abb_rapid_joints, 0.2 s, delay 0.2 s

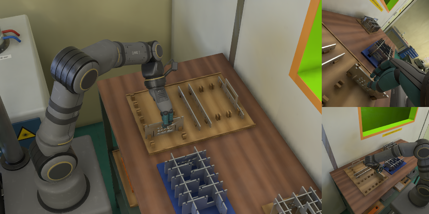R joints -10 17 24 107 -37 84 137, 399 94 71, 0 0 -100, 0 -100 0, 10, tips 12 28 105, 18 50 105, 3 51 105. Torso joints 492. Base. Camera 116 -702 1015, 22 65 -72, 95 -32 0
MoveAbsJ [-10.4,16.7,23.7,106.8,-36.7,83.7,137.4], vmax, fine, tool0;
g_MoveTo 10.1;
Set_thumb [12.5,27.8,104.8];
Set_index [18.1,50.3,105.1];
Set_middle [3.0,50.6,105.3];
Set_torso [491.8];
Set_base [0.0,0.0,0.0];

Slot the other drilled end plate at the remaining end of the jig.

MoveAbsJ [-10.4,17.4,23.8,107.6,-37.1,82.6,138.4], vmax, fine, tool0;
g_MoveTo 10.0;
Set_thumb [12.6,27.7,104.8];
Set_index [18.1,50.7,105.2];
Set_middle [3.0,49.9,105.4];
Set_base [0.1,0.0,0.0];
